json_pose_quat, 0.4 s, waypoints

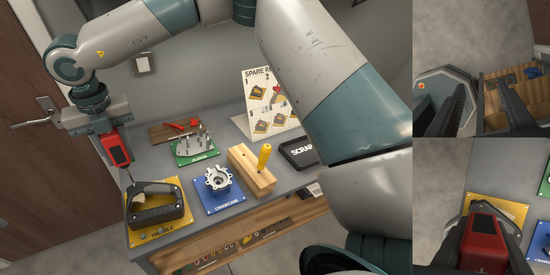R 525 44 202, -1 -1 -100, 5 -100 1, 42. L 442 328 163, 0 0 -100, 99 -16 0, 51. Base. Head -24 44. Camera 132 -31 596, 65 -29 -70, -41 -91 0
{"right": {"position": [0.525, 0.044, 0.202], "rotation": [0.005, 1.000, 0.026, -0.005], "gripper": 0.042}, "left": {"position": [0.442, 0.328, 0.163], "rotation": [0.000, -0.760, -0.650, 0.000], "gripper": 0.051}, "base": [0.000, 0.000, 0.000], "head": [-0.418, 0.769]}

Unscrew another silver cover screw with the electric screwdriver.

{"right": {"position": [0.482, -0.034, 0.220], "rotation": [0.004, 1.000, 0.026, -0.005], "gripper": 0.032}, "left": {"position": [0.441, 0.327, 0.163]}}
